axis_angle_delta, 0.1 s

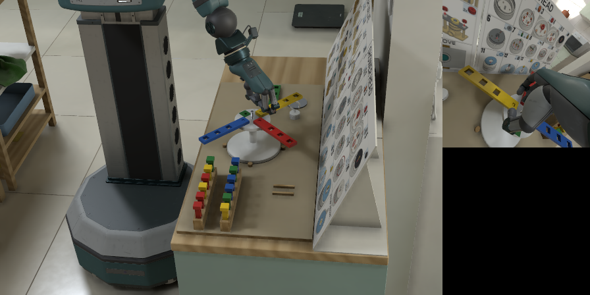R 436 516 114, -10 4 -99, 71 70 -4, 21, tips 17 22 106, 17 72 108, 6 43 74. Base. Camera 1878 708 1061, -79 -17 -59, -16 99 -6

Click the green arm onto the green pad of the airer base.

position: -1.2 0.0 1.2; rotation: -0.25 -0.30 0.92 3.3; gripper: 2.1; thumb: 0.0 0.0 0.0; index: 0.0 0.0 0.0; middle: 0.0 0.0 0.0
base: 0.0 0.0 0.0
